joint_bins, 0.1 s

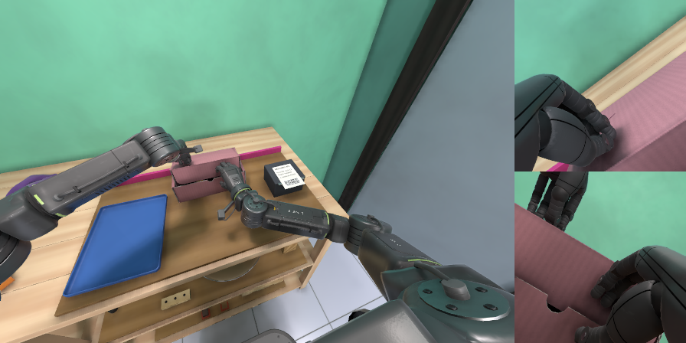R joints 38 34 -62 111 -34 -51 89, 591 -56 102, 76 26 -59, 61 0 79, 30, tips 13 18 105, 18 61 105, 4 60 105, -11 61 102, -23 63 92. L joints 84 26 -82 91 41 -69 72, 644 37 155, 21 -12 -97, -98 0 -21, 0, tips 12 -39 103, 18 -45 105, 4 -43 105, -10 -41 102, -23 -48 92. Torso joints 648. Base. Camera 132 -28 525, 70 -25 -67, -33 -94 0

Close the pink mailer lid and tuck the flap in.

125 130 128 131 121 128 130 96 128 128 128 128 128 128 128 128 128 128 128 128 128 128 128 126 128 126 128 126 130 130 0 128 128 128 128 128 128 128 128 128 128 128 128 128 128 128 128 128 128 128
